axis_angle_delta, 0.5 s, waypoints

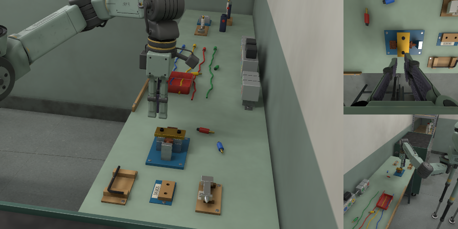R 638 16 110, 0 0 -100, -9 -100 0, 17. Base. Camera 691 -896 543, -2 90 -44, 100 5 6

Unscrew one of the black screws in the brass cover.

position: 0.4 -0.8 -0.9; rotation: -0.96 0.22 0.18 0.5
